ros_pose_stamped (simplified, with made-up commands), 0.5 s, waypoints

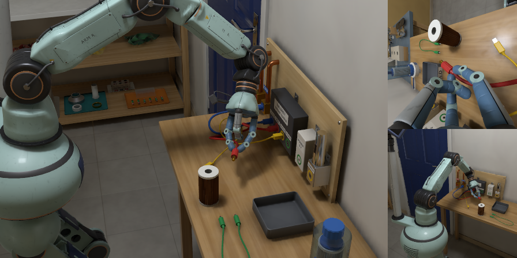R 473 -229 111, -42 -54 -73, 49 54 -68, 15, tips 0 26 110, 11 3 149, -9 3 149. Base. Camera -37 -1307 920, 28 80 -53, 93 -35 -3
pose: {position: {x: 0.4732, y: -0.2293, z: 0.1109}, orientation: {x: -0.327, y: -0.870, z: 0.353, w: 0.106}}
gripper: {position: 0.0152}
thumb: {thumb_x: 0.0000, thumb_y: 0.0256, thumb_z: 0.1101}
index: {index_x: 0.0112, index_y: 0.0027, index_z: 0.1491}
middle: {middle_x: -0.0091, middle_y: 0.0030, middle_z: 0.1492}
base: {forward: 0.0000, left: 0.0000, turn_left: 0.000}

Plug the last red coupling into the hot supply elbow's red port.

pose: {position: {x: 0.4199, y: -0.1858, z: 0.1110}, orientation: {x: -0.574, y: -0.748, z: 0.266, w: 0.199}}
gripper: {position: 0.0000}
thumb: {thumb_x: 0.0000, thumb_y: 0.0255, thumb_z: 0.1103}
index: {index_x: -0.0003, index_y: 0.0028, index_z: 0.1447}
middle: {middle_x: 0.0012, middle_y: 0.0004, middle_z: 0.1445}
base: {forward: 0.0000, left: -0.0001, turn_left: 0.000}
